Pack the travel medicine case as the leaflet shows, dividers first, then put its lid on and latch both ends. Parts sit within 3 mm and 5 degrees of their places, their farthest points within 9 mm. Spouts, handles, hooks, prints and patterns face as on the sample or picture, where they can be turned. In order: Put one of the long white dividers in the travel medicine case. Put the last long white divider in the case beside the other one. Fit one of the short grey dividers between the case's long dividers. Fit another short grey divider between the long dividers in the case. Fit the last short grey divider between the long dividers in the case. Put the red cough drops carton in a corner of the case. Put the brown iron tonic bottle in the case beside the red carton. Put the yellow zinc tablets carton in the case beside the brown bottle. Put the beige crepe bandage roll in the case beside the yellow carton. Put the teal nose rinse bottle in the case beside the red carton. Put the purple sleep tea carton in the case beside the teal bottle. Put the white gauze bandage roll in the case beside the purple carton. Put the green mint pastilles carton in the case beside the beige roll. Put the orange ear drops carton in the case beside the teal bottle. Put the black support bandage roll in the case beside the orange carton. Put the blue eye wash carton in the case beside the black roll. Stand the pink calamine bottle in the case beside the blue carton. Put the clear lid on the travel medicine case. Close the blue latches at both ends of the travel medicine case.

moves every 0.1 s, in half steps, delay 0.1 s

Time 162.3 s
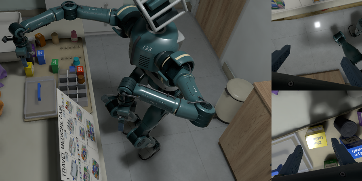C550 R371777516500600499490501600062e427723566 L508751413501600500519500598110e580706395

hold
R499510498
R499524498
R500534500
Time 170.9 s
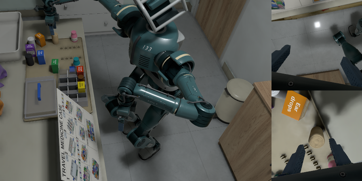C550 R393778586499600499499501600053e458727625 L508751413501600500519500598110e580706395

R500520500
R500530500
R500536500
R500534500
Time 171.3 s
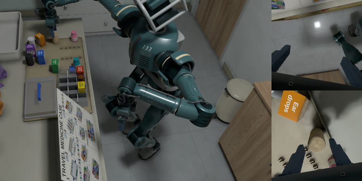C550 R393783586500600499499501600053e458727625 L508751413501600500519500598110e580706395

R500526500
R500514500
hold
hold
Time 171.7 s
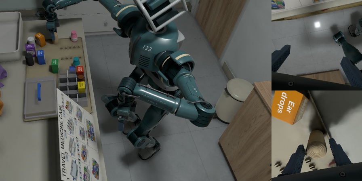C550 R393787586500600499499501600053e458728625 L508751413501600500519500598110e580706395

R500498500500500500483
hold
hold
hold
R500498500
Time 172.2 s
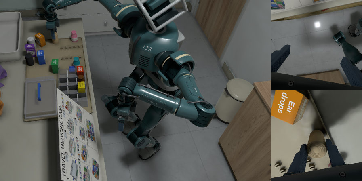C550 R393787586500600499499501600039e458728625 L508751413501600500519500598110e580706395

R500484500
R500466500500500500496
R499438498
R501416497
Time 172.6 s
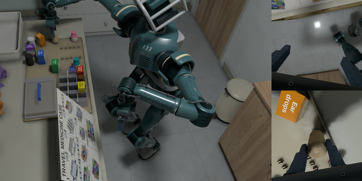C550 R393782586500600500499500600039e458728625 L508751413501600500519500598110e580706395

R505404490
R512410479
R525442449500498500500
R539476423500496500500
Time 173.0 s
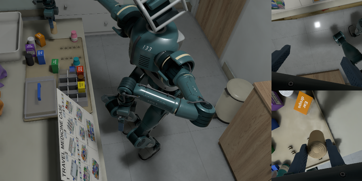C550 R395762583499600499499501600039e456726624 L508751413501600500519500598110e580706395

R545496410502496499500
R546504408500496500500
R546506406499496498500
R544506408499496498500
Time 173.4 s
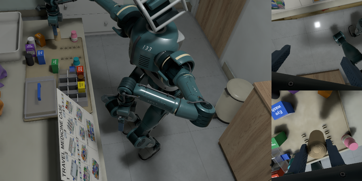C550 R405761563499600500496500600039e452726620 L508751413501600500519500598110e580706395

R546506408500496500500e467490465
R546504408498496501500e467486461
R544504408497496499500
R545504410499496498500
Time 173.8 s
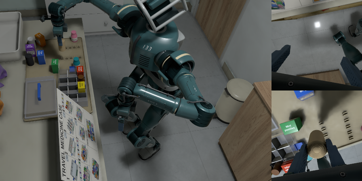C550 R415763543499600500493500600039e444724612 L508751413501600500519500598110e580705395

R546504408500496500500
R546506408500496500500
R544506408497496499500
R546504408497494499500e467490423
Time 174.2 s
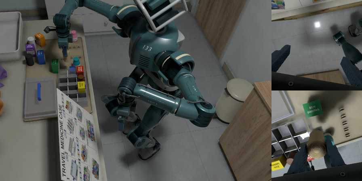C550 R425764523499600500490500600039e435723598 L508751413501600500519500598110e580706395

R546504408e471488415
R544504408500496500500e476488411
R544504408500496500500
R546504408500496500500
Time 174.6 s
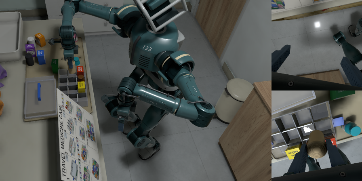C550 R436765502500600500487500599039e429720579 L508751413501600500519500598110e580706395

R544506408498496501500
R544506408498496501500
R544504413498496501500
R541504418500496500500
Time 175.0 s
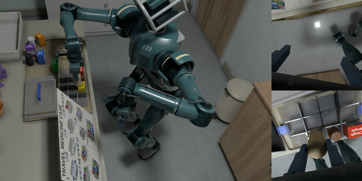C550 R446766482500600500484500599039e427720557 L508751413501600500519500598110e580706395

R532502438
R520502459
R510502480
hold
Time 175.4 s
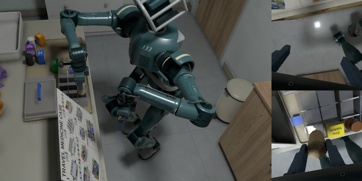C550 R452766470500600500482500598039e430719542 L508751413501600500519500598110e580706395

hold
hold
R498498501500498500500
R498502501
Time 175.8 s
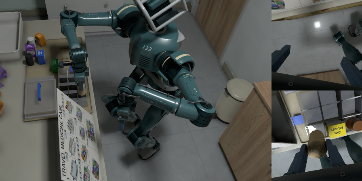C550 R452766470500600500482500598039e430719541 L508751413501600500519500598110e580706395

R500516500
R500532500
R498548501e498518501
R498558501e498524501
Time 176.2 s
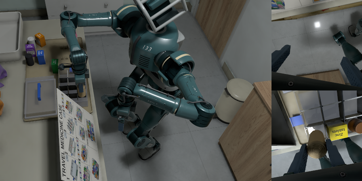C550 R452771470500600500482500598039e430721541 L508751413501600500519500598110e580706395

R500560500e498526505
R500552500
R500538500
R500526500499500498510
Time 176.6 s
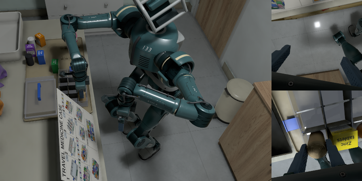C550 R452783470500600500482500598039e430726541 L508751413501600500518500598110e580706395

R500516500500500500504
hold
R502500499500500500500
hold
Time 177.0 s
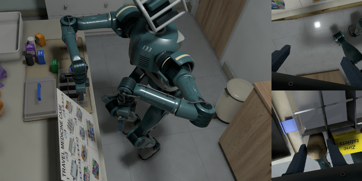C550 R452786470500600500482500598043e430728541 L508751413501600500519500598110e580706395

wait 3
R500478500
R499456504
R495444521
R487446543
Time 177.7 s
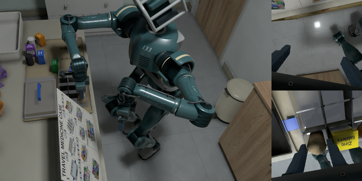C550 R452781470500600500482500598043e430726542 L508751413501600500519500598110e580706395

R480466570
R477492593
R475504600
R473506600
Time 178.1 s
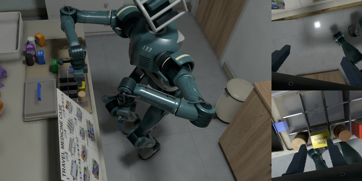C550 R448774484500600500482500598043e427723557 L508751413501600500519500598110e580706395

R473506600
R475506604e518500614
R475506604
R475506600
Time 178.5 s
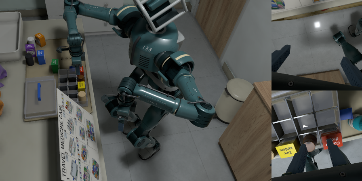C550 R442775507500600499482501598043e429724581 L508751413501600500519500598110e580706395

R475506598
R476504591
R482504570
R489502546
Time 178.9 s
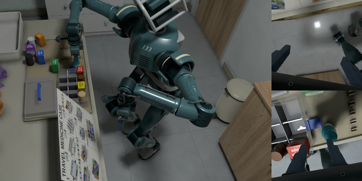C550 R437776528500600499482501598043e438726603 L508751413501600500519500598110e580706395

R495500521
hold
hold
hold
R500510500
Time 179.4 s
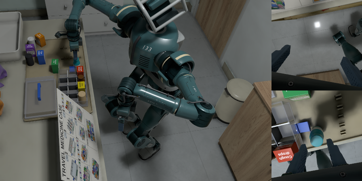C550 R435777534500600500482500598043e442726609 L508751413501600500519500598110e580706395

R500522500
R500532500
R500536500
R500532500
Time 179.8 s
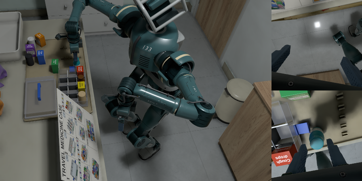C550 R435781534500600500482500598043e442728609 L508751413501600500519500598110e580706395

R500524500498500501500
R500514500
hold
hold
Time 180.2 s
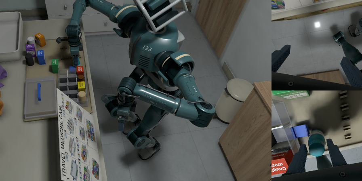C550 R435786534500600499482501598043e442729609 L508751413501600500519500598110e580706395

R500498500500500500482
hold
hold
hold
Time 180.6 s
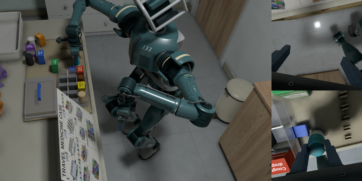C550 R435786534500600499482501598031e442729609 L508751413501600500519500598110e580706395

R498498501
R498486501500500500494
R500470500
R502446499
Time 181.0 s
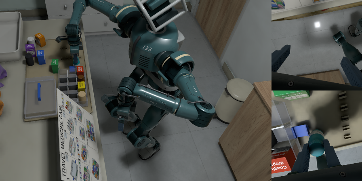C550 R435784534500600499482501598029e442729609 L508751413501600500519500598110e580706395

R499424498e499478496
R499412496e494472489
R500414487
R496444457
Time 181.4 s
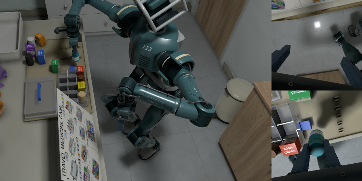C550 R435767534499600499482501598029e442724609 L508751413501600500519500598110e580706395

R490478427
R488506415
R489518419
R492516439
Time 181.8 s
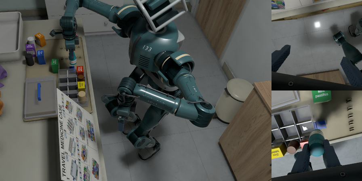C550 R433764519500600500482500598029e434721595 L508751413501600500519500598110e580706395

R495510461
R498504482
hold
R500500500
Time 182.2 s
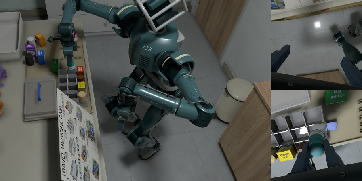C550 R432765511500600499482501598029e430722586 L508751413501600500519500598110e580706395

hold
R500502500
R500516500
R500532500
R500548500502500499500
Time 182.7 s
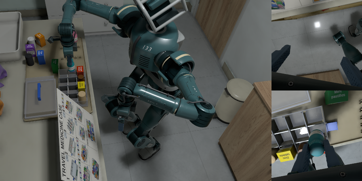C550 R432767511500600499482501598029e430722586 L508751413501600500519500598110e580706395

R500558500e499514498
R500558500
R500552500
R501540502
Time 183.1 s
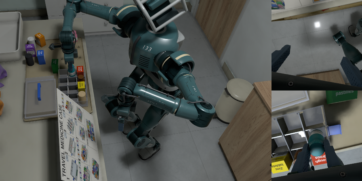C550 R432779511500600500482500598029e430726586 L508751413501600500519500598110e580706395

R500528500500500500510
R500514500500500500509
hold
hold
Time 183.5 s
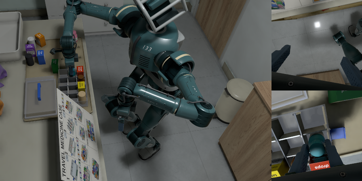C550 R432785511500600500482500598038e430728586 L508751413501600500519500598110e580706395

hold
R500500500
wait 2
R500482500
R498462501500502500500
R488448508500508500500
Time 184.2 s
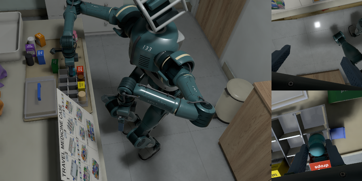C550 R432784511500600500482500598038e430728586 L508751413501600500519500598110e580706395

R474448517500516500524
R459466527500526500500
R448490533500532500500
R442500535500536500500
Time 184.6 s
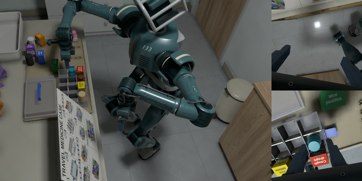C550 R426774515500600500494500600047e431725589 L508751413501600500519500598110e580706395

R442502535500536500500
R445504536500534500500
R443504537501536502500
R441502537501536502500e506496513
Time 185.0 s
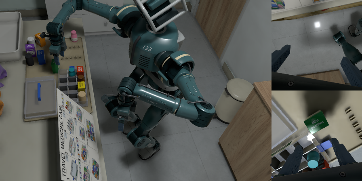C550 R414774522500600500520500598062e434726595 L508751413501600500519500598110e580706395

R443502537500536500500e506494513
R443502537500536500500
R442504535501536502500
R442504535501536502500
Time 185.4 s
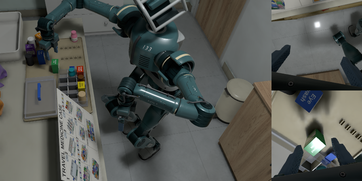C550 R401775531500600499547500588062e435725597 L508751413501600500519500598110e580706395

R443502537500534500500
R443502537500534500500
R443502537501536502500
R442502535501536502500
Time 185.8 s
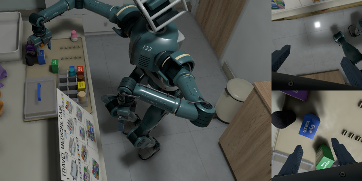C550 R388775538500600499568500573062e435726597 L508751413501600500519500598110e580706395

R442504535500536500500
R443504537500536500500
R443502537501536502500
R444502534501534502500
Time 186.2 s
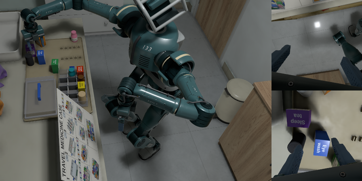C550 R376776546500600499586500551062e433726594 L508751413501600500519500598110e580706395

R448504533501532502500
R460502525501524502500
R474500515500514500500
R488500508500508500500
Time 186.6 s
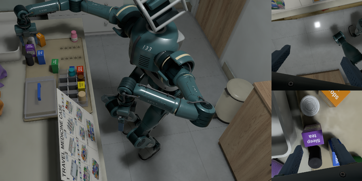C550 R365777553500600499595501530062e431726589 L508751413501600500519500598110e580706395

hold
R500500500
hold
R500502500
R500512500
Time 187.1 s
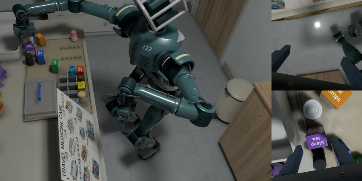C550 R363777554500600499596500526062e431726587 L508751413501600500519500598110e580706395

R500522500
R497532499
R500540500
R500536500
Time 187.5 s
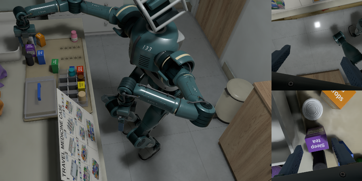C550 R363781554500600499596500527062e431728587 L508751413501600500519500598110e580706395

R500528500
R500514500
R500504500
hold
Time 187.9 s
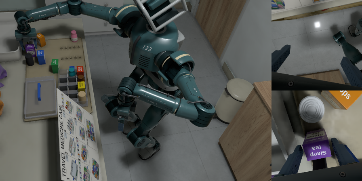C550 R363787554500600499596500527062e431730587 L508751413501600500519500598110e580706395

R500500500500500500482
hold
hold
hold
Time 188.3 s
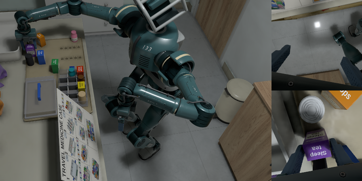C550 R363787554500600499596501527051e431730587 L508751413501600500519500598110e580706395

R500498500
R500484500
R500464500500500500497
R500434500
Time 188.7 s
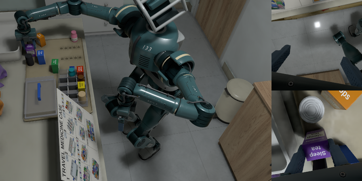C550 R363786554500600499596500527047e431729587 L508751413501600500519500598110e580706395

R501412497500498500500e501460497
R508404493500494500500
R520410485500488500500
R538442470500478500500
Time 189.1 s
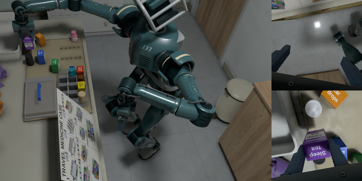C550 R364768554499600499596501529047e431722587 L508751413501600500519500598110e580706395

R553478456500468500500
R560498452500464500500
R561504451500464500500
R561506451501464497500
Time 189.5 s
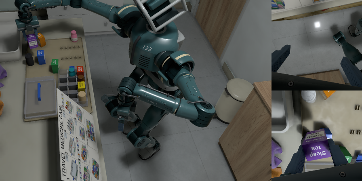C550 R374761545499600499587501549047e433720591 L508751413501600500519500598110e580706395

R561506449501464497500
R561506449499464498500
R561506451499464498500
R561504451500464500500
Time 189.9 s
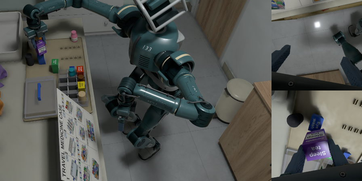C550 R388762534499600500571500571047e433721593 L508751413501600500519500598110e580706395

R561504449500464500500
R561506449499464498500e496494489
R561506451499464498500
R560504452500464500500
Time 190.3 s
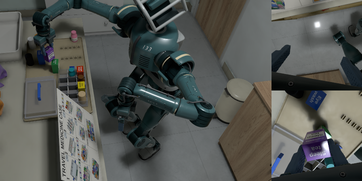C550 R402764523499600500549500587047e432721591 L508751413501600500519500598110e580706395

R561504451500464500500
R561504449499464498500
R559504450499464498500
R561506451500464500500
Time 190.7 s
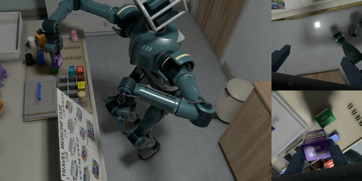C550 R415764513499600500523500597047e430721585 L508751413501600500519500598110e580706395

R561506451498464501500
R558504453497464499500
R555504456499468498500
R541504467500476500500e495492468
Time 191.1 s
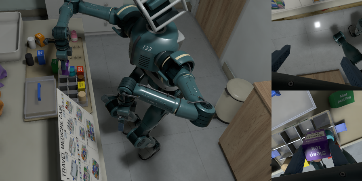C550 R428766502499600499495501600047e428721577 L508751413501600500519500598110e580706395

R526502478500484500500
R513500489500492500500
hold
hold
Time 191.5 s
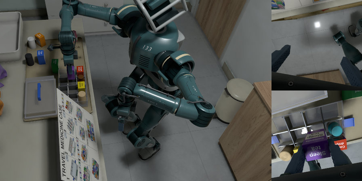C550 R435766497499600500482500598047e427720571 L508751413501600500519500598110e580706395

hold
R500516500
R500534500
R498550501
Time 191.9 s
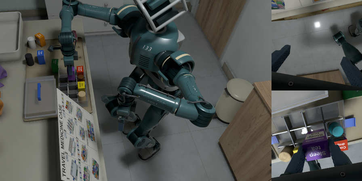C550 R435769497499600500482500598047e427721571 L508751413501600500519500598110e580706395

R498558501
R500560500
R500554500
R500542500
